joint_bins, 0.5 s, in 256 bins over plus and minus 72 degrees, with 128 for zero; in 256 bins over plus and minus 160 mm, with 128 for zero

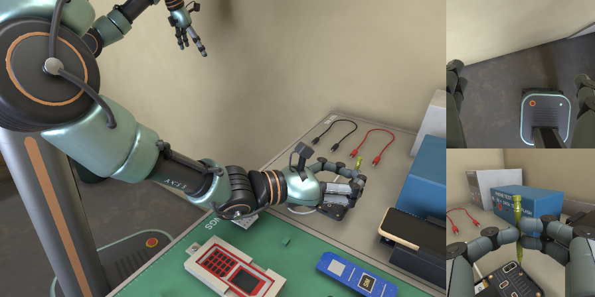R joints -37 31 87 59 43 69, 369 -507 79, 94 -35 -1, -35 -94 2, 0, tips 0 -10 130, 12 6 131, -12 6 131. L joints -4 2 129 1 -103 91, 439 242 161, 37 0 -93, 0 -100 0, 126, tips 0 75 145, 12 -74 147, -12 -74 147. Torso joints 794. Base. Camera -75 -741 398, 47 72 -51, 84 -55 0

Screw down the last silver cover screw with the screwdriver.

141 106 134 165 144 77 0 128 128 128 128 128 128 128 128 128 128 128 128 128 128 128 255 128 128 128 128 128 128 128 128 128 128 128 128 128
